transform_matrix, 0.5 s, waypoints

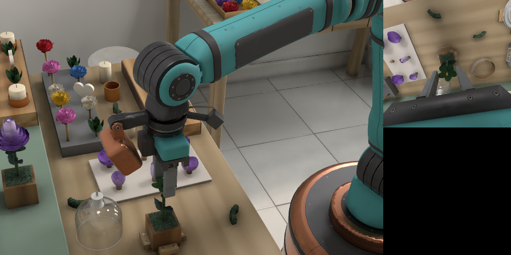R 707 368 150, 0 0 -100, -27 96 0, 43. Camera 765 1137 835, -11 -80 -59, -99 10 5
matrix: -0.963 -0.271 -0.002 0.707 -0.271 0.963 -0.003 0.368 0.002 -0.003 -1.000 0.150; gripper: 0.043

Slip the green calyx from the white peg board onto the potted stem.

matrix: -0.964 -0.267 0.001 0.707 -0.267 0.964 -0.004 0.368 0.000 -0.004 -1.000 0.136; gripper: 0.040
